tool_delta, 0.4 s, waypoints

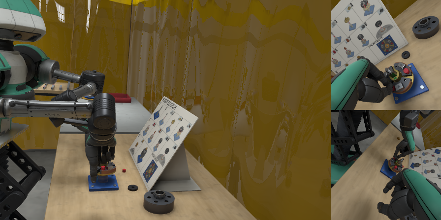R -161 345 766, 1 100 -1, -24 1 97, 12, tips 15 28 124, 15 66 125, 6 44 74, -10 40 67, -21 40 59. L -205 390 1001, 1 100 0, -93 1 -36, 0, tips 17 -41 124, 21 -50 125, 6 -43 67, -10 -40 60, -21 -40 54. Base. Camera 1337, 2 20 98, 100 -9 0

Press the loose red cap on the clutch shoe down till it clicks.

R498498501500500500501t500499500i500500500m500500499r500500500l500500500 L502499501499499500500t500492498i496505498m500499500r499498501l499500500 B500500500
